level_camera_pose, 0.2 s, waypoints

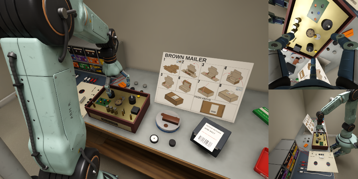R -134 455 564, 0 100 -1, 40 1 92, 109, tips 0 -65 147, 53 31 147, -53 30 147. Base. Camera 1454, -6 65 76, 100 8 0
R466614391500600499540501592109t500500500i500500500m500500500 B500500500

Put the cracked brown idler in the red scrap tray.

R466613390500600499541501591092t500506500i491495500m510494500
